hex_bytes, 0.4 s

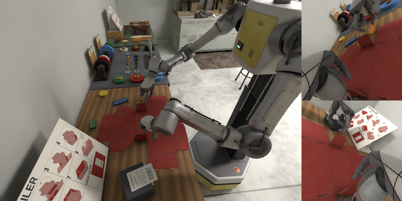R -35 620 730, -6 99 -9, -54 -11 -84, 27, tips 15 21 122, 17 81 123, 7 47 80, -11 43 72. L -22 619 469, -7 99 8, 62 10 -78, 27, tips 15 -21 122, 17 -81 124, 7 -47 80, -11 -44 71. Base. Camera 715, -2 65 76, 100 2 0

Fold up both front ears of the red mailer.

AEF4CE7E27FA82C61FBD0800800800800800800800800800800800800AEEB357E57FD8319E5BD8800800800800800800800800800800800800800800800
